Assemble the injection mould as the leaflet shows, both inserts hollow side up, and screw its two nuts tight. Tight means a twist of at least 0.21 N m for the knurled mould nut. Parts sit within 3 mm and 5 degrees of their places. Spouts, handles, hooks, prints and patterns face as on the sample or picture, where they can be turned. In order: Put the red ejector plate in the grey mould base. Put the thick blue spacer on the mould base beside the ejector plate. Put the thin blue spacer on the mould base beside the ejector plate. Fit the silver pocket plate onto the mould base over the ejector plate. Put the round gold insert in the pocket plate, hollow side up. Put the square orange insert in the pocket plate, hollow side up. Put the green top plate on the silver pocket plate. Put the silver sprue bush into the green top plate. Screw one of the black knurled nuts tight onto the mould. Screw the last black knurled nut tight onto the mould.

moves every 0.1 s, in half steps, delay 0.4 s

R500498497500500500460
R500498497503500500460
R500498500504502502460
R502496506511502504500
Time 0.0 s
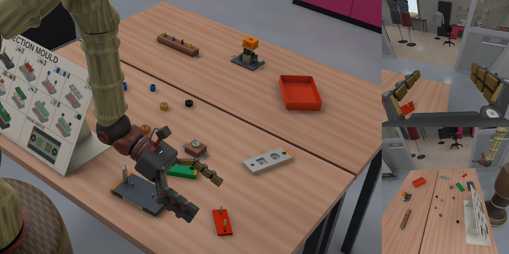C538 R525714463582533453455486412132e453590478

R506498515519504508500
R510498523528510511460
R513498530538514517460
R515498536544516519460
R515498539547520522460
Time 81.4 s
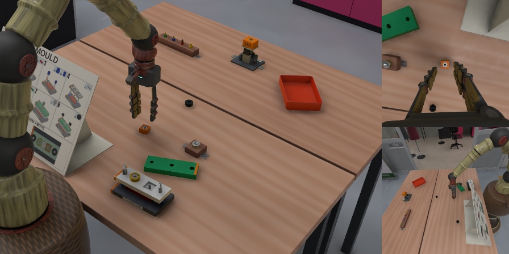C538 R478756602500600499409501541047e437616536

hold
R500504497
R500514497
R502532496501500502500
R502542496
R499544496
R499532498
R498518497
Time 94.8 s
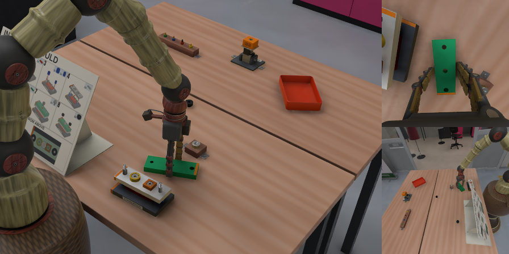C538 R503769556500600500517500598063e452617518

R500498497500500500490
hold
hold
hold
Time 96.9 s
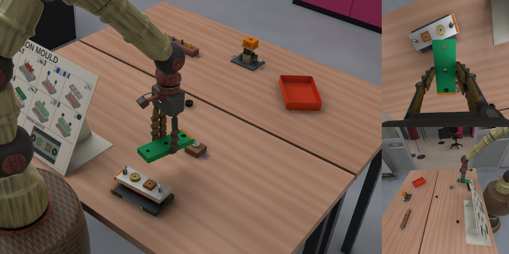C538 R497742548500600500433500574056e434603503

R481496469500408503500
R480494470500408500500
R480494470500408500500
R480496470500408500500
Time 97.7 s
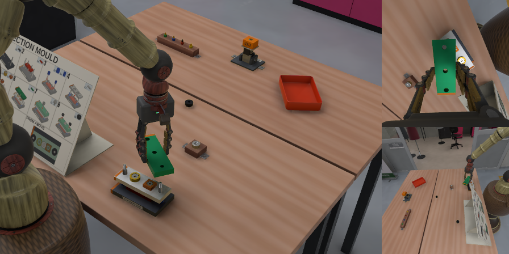C538 R489741536500600500411500454056e425601496

R497508492500484500500
R499504496
hold
R499498498
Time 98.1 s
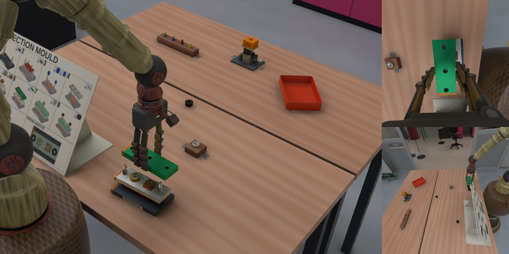C538 R487743532500600500439500421056e423600494

R499496498
hold
hold
hold
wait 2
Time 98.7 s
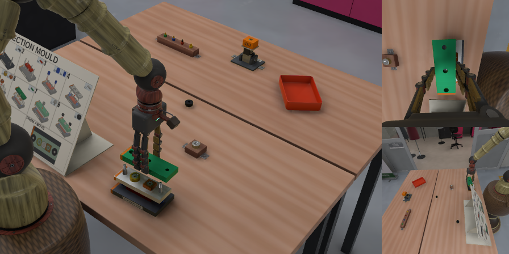C538 R487745532500600500445500417056e424601495

R495496494
R493496488
R486496478502498499500
R480498470
R480500470
R485502477502500499500
R493510488
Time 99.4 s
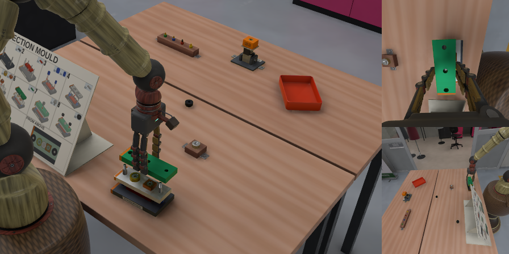C538 R486745531500600500445500417056e423600494

R496516495
R499520498
R499520498
R498522497
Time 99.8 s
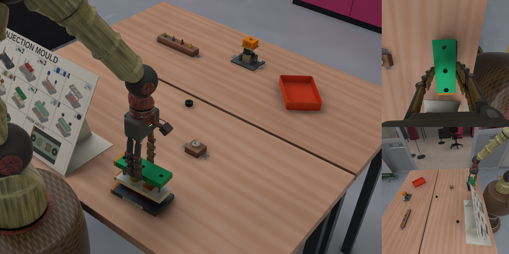C538 R482746525502600501445502416056e419600491

R498520497
R499516498
R499514498
R499510498
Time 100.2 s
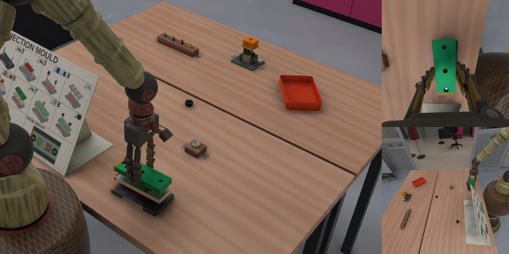C538 R482751525501600501445502416056e422601493

R499504498
hold
R499498498
hold
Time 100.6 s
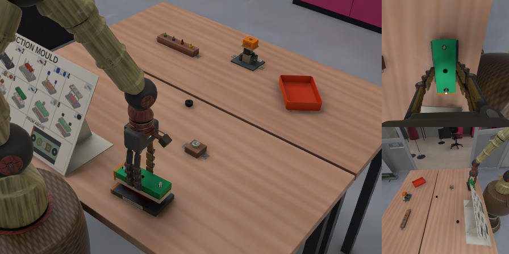C538 R482755525502600501445502416056e426603495

hold
hold
R499500498500500500515
hold
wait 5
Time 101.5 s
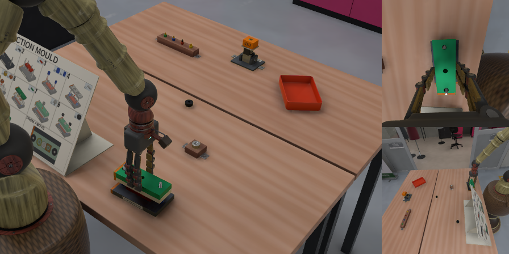C538 R482756525501600501445502416056e427603495

hold
hold
hold
R500490497
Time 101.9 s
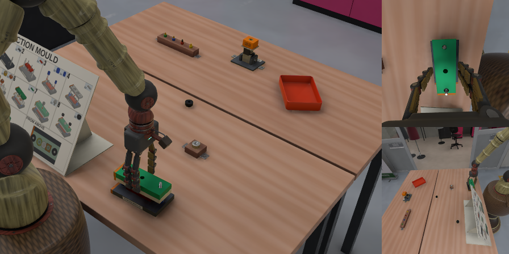C538 R482756525501600501445502416071e427603495

R500480497500500500473
R500460500
R505446506
R517442522
R530452540
R549472564
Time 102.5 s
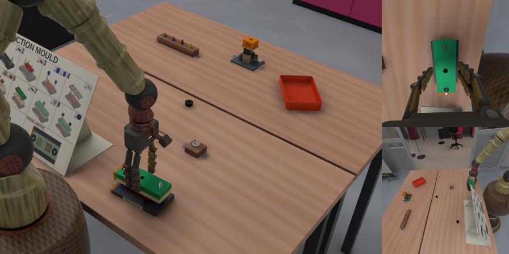C538 R483754525501600501445502416071e426602495

R562490581
R569504591
R568510592501500502500
R565516591
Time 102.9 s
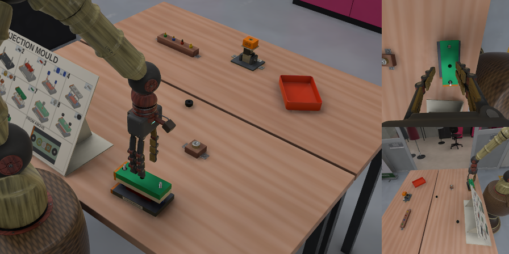C538 R485744530502600501445502416054e422600493

R566520590500500500500
R566524590
R566524590
R562522584
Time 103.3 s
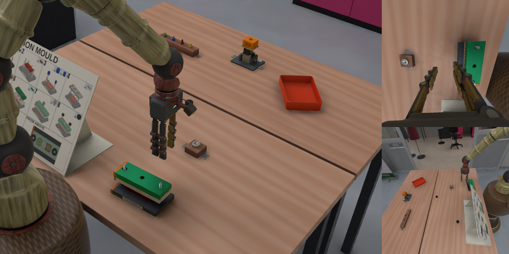C538 R499744548500600500445500416044e435604504

R555518572
R538512549
R523506530
R511498511
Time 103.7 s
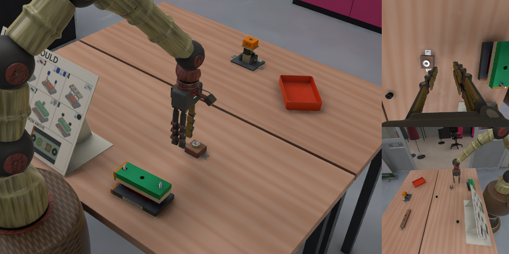C538 R511749565499600499445499416044e449613518

hold
hold
hold
hold
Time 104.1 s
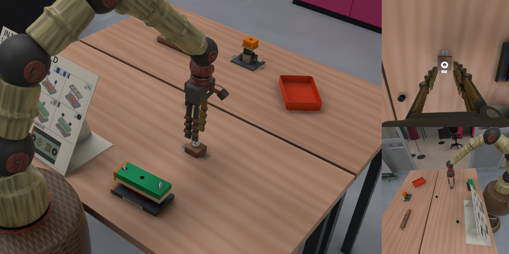C538 R521753579500600499445499416044e457620526

hold
hold
hold
hold
hold
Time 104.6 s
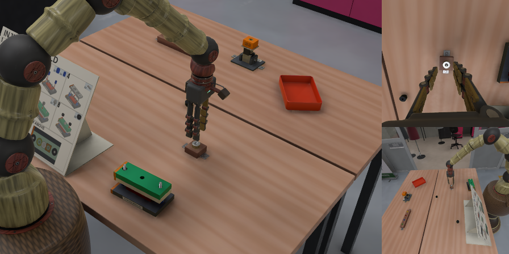C538 R522753580500600500445500416044e457620526

R499506496
R498516494
R496530491
R497538492
R496540495498500501500
R498532497
R500520497
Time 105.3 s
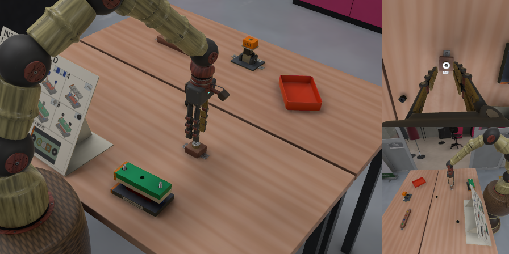C538 R521754579500600500445500416044e457621526

R499508496
hold
hold
hold
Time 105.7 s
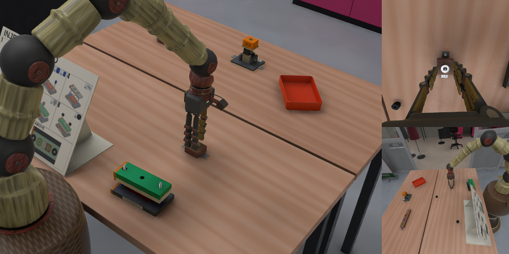C538 R521763579499600499445499416044e460624529

R502496499503500500460
R502496499503500500460
R500496497500500500460
hold
